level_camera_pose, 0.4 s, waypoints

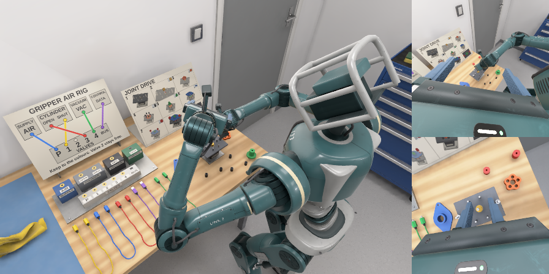R 55 888 894, -26 86 44, 86 -1 52, 34. L 25 533 639, 16 43 89, 94 21 -27, 110. Base. Camera 1818, 1 71 70, 100 -2 0
R514722473474586544586499552034 L506633410516543589594521473110 B500500500

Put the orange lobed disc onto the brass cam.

R520721485468592523557499582073
